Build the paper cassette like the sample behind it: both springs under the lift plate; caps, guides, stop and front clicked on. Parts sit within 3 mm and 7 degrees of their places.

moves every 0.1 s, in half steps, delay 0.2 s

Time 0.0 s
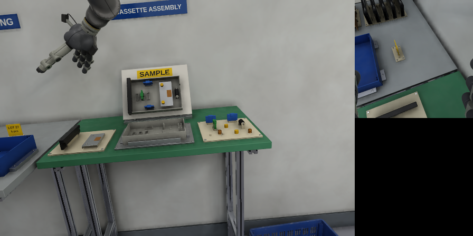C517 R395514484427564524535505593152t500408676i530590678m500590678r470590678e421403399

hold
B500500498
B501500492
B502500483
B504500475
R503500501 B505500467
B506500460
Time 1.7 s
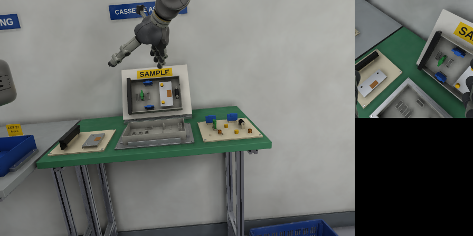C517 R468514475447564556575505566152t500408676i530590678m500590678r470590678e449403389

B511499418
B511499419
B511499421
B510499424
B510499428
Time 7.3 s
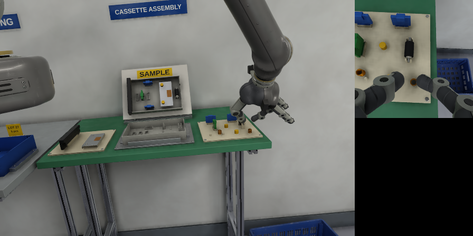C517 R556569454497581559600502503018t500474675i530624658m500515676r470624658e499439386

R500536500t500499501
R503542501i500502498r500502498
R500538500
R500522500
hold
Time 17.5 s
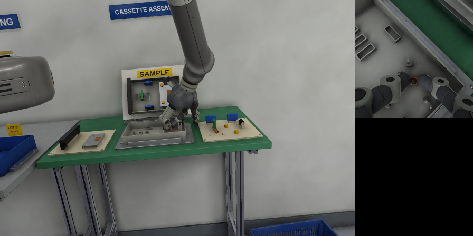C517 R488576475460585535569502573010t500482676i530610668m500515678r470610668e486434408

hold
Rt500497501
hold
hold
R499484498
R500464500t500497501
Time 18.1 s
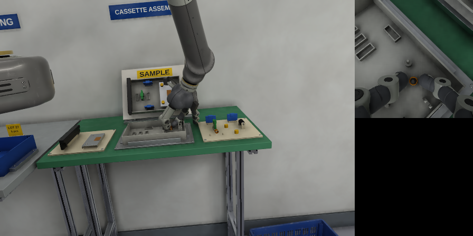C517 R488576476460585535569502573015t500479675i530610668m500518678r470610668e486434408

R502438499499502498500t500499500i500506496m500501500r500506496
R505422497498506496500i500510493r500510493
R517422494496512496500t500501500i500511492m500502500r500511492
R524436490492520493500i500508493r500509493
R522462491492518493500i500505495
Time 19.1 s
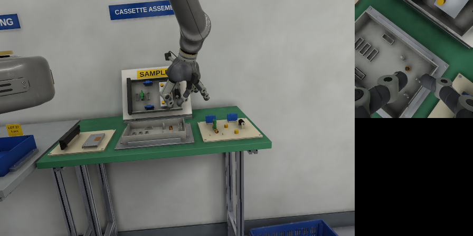C517 R494554473471589536580501560018t500478676i530620661m500520678r470624657e474414404

Rt500499500i500505496
Rt500490504m500510504
Rt500467508m500533507
Rt500443504i500504496m500553504
Rt500443498i500503497m500558497
Rt500455492i500503497m500542493
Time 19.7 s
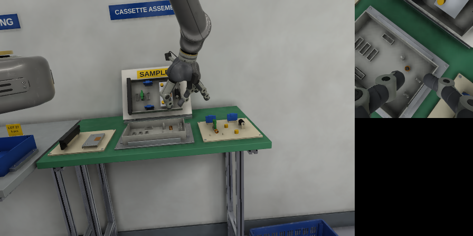C517 R494555473471589536580501561038t500469680i530622660m500530682r470624657e474414404

Rt500474492i500505496
Rt500486495
Ri500503497
R499500498499502498500t500502499m500496500
R505502497497504499500t500512500m500488500
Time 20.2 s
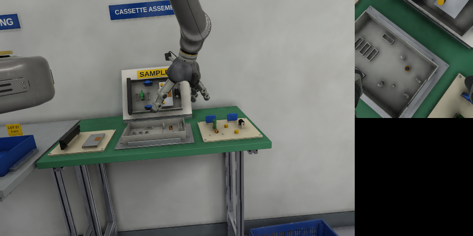C517 R494555473471589536579501561152t500410677i530624657m500589678r470624657e474414404

R512504496496508497500m500488500
R521506494493516495500t500511500m500489500
R528506488492522493500t500508500m500489500
R532508488490524494500t500507500m500489500
R536510486489524492500t500506500m500489500
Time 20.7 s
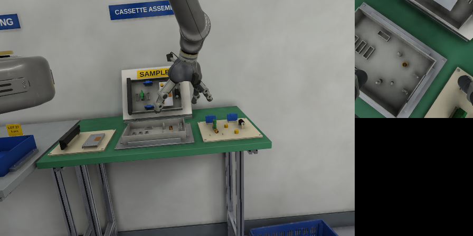C517 R497556472476591535584501555134t500419676i530625656m500576678r470624657e473413405

R535510489487524493500t500507499m500489499
R533508490487526493500t500507499m500489499
R533510490487526493500t500508499m500488500
R535510489488526495500t500508500m500487501
R533512490488524495500t500509500m500487496
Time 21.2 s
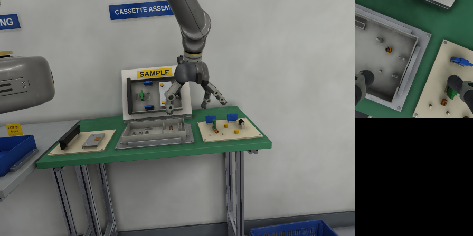C517 R506558469489595529594501533107t500430676i530625656m500560678r470624657e468413411

R533512490487524496500t500509500m500488491
R531512491487524496500t500510500m500488484
R532514493487526496500t500510500m500489486
R531516491487526497500t500510500m500489491
R531516491486524498500t500511494m500489496
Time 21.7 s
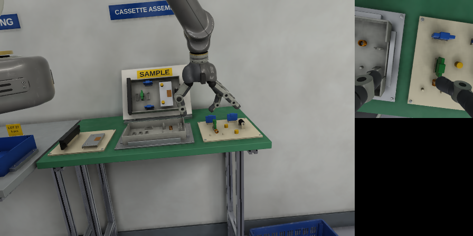C517 R515561466498598520599500512079t500440676i530625656m500541672r470624657e463417420

R531516491486524498500t500512490m500494499
R528518493487526500500t500512485m500495499
R526520494488524499500t500513486m500495500
R524520494488520499500t500510491m500496500
R514516497491516500500t500508495
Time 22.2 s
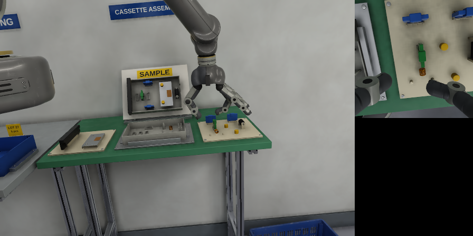C517 R524566463502600506599499485045t500459667i530625656m500527660r470624657e459427430

R508512498496510500500t500506499
R504506498498504501500t500505500
Rt500503501
Rt500503500i500496503m500497499r500497503
Rt500503500i500500501m500499500r500501500
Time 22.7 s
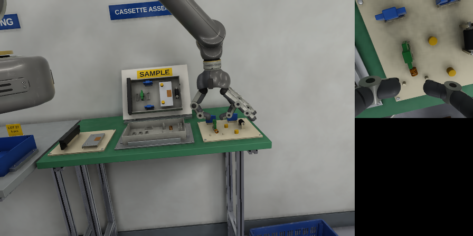C517 R528570462502600499596498472029t500471657i530625656m500523660r470624657e459434435

R500502500t500501500i500499501m500498499r500499501
R500516500t500502500i500502499m500501500r500501499
R500532500
R500544500r500503497
R500548500t500501500
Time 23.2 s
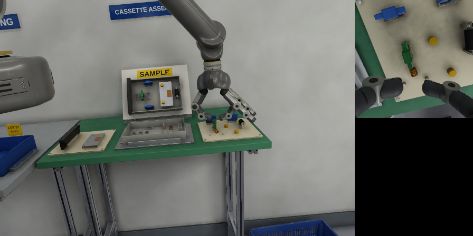C517 R528571462502600499596498472024t500474658i530624657m500521659r470622659e459435435

R499540498
R500524500r500504496
R500510500
hold
hold
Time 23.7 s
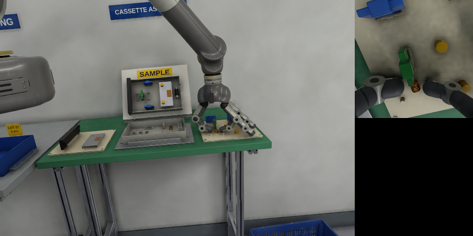C517 R528582462502600499596498472024t500475658i530625657m500522660r470622660e462442437

Rt500504501m500496501r500503497
hold
Rt500504500m500495500
Rt500504500m500495500r500503497
Rm500495500
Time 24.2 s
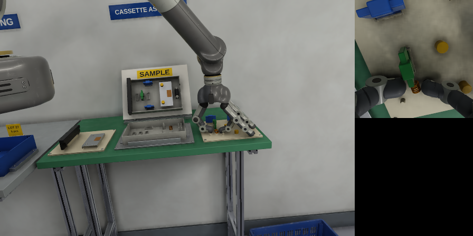C517 R528582462502600499596498472018t500478658i530625657m500519660r470621660e462442437

Rt500503500m500495500
Rt500503501
Rt500499500m500499499
Rt500500499i500499501m500497498r500503498
Rt500501498i500494505m500495497r500498501
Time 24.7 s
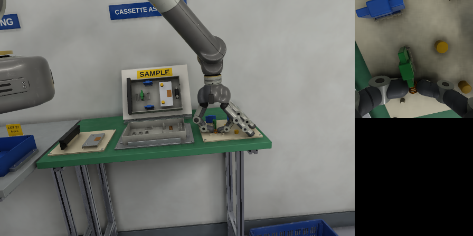C517 R528582462502600499596498472009t500481658i530625657m500514660r470621661e462442437

Ri500492507r500495504
Rt500502500i500492507r500492506
Ri500492506r500492506
Rt500503500r500492506
Rt500503499i500495504m500496499r500492505
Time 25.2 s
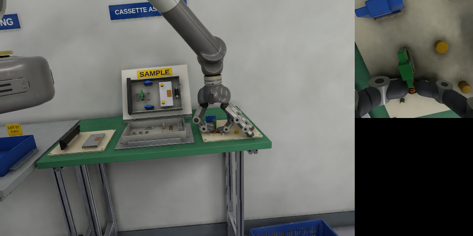C517 R528582462502600499596498472008t500481657i530618663m500512659r470617663e462442437

R498500501i500493505r500492505
R498492501r500492505
R498482501t500503499i500497502r500492505e493488499
R505468497509498500500i500497502r500492505e500470487
R512460494516494496500i500498501r500493504e516450465
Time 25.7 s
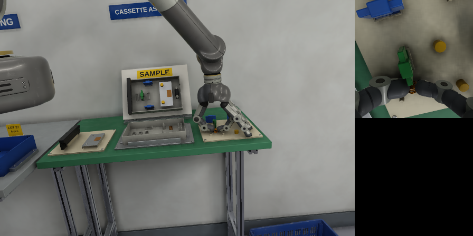C517 R528581462503600499596497472007t500482657i530610669m500512660r470609669e462442437

R521468487522492495500
R525484487529490496500i500497501m500495498
R527494486533488494500i500497502r500498501
R527494486533488494500i500496502e581474398
R527496486534488496500i500495503e582490396
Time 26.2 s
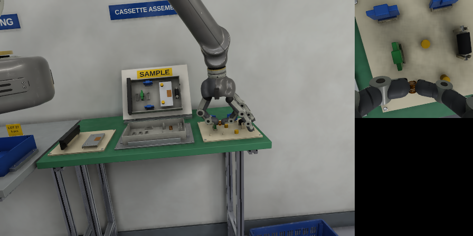C517 R533574460506598519598498479006t500482658i530607670m500512660r470601673e469430426

R528500488534488496500i500497501e580504392
R529502487535488498500t500503498i500497501e578518389
R529502487535490498500e574530384
R529502487535490498500e567542385
R529504487536488500500e560554393
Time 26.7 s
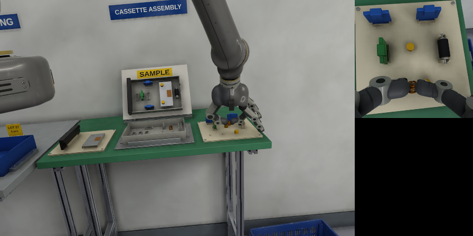C517 R540573457506588548599499490006t500482657i530601673m500512660r470600674e489429398

R530504489536488500500e552562404
R529506490536488500500e543570417
R529506490537490502500
R530508489538490503500
R529512487535488502500
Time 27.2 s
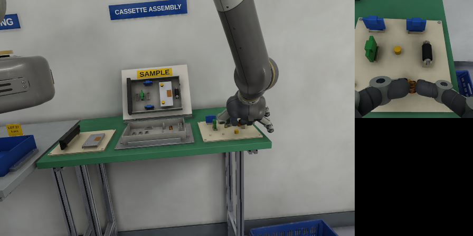C517 R548574455500568573600499501006t500482657i530601673m500512660r470600674e504442372

R526516489533490503500
R519522493524494503500
R511528495514496502500
R504524498507498501500
R502518499
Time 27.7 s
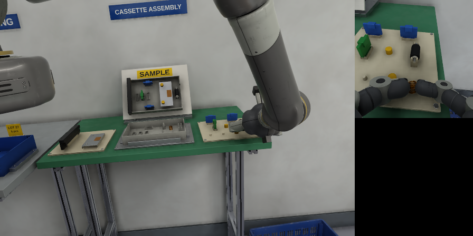C517 R554577453492546588600500509006t500482657i530601673m500512660r470600674e509465360

hold
R498504501
hold
hold
Rt500502499m500496498
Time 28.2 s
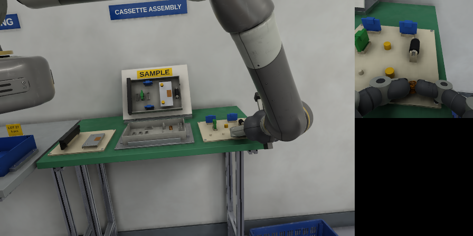C517 R555580453491544589600500510006t500482657i530601673m500512660r470600674e510471360

Rt500501500m500499500
Rt500499500m500501500
Rt500498500m500502500
Rt500496500m500503500
Rt500495500m500504500
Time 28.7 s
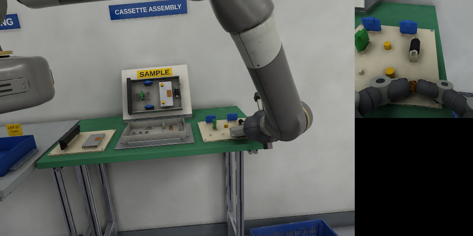C517 R555580452491544589600500510008t500482657i530601673m500513661r470600674e510471360

Rt500491500i500512493m500511500r500512493
Rt500494500i500515491m500509499r500516490
Ri500516490m500506500r500516489
Ri500513491r500514490
Ri500510492m500501500r500510492
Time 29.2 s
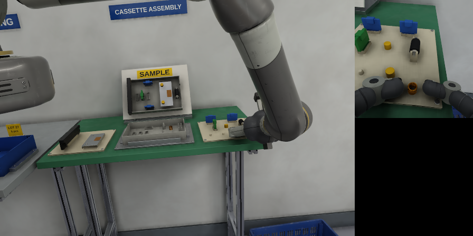C517 R555581453491544589600500510026t500474657i530612667m500523660r470612667e510471360

Rt500500501
R500498500r500502498
R500490500i500502498r500505496
R500482500r500505496
R500468500
